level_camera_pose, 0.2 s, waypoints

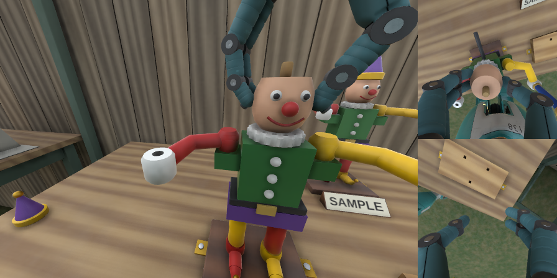R 462 53 -37, 0 100 0, 95 0 32, 60, tips 0 -39 145, 12 38 146, -12 38 147. L 75 10 145, -1 100 0, 86 1 -51, 45, tips 0 31 145, 12 -31 146, -12 -33 147. Base. Head 25 22. Camera 1059, 0 38 93, 100 0 0
R616513241500600500595500532060t500500500i500500500m500500500 L519503286499600500586501449045t500500500i500500500m500500500 B500500500 E500500

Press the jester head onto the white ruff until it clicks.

R616513241500600500595500532061t500500501 L519503286499600500586501449048t500502500i500498500m500498500 E499500
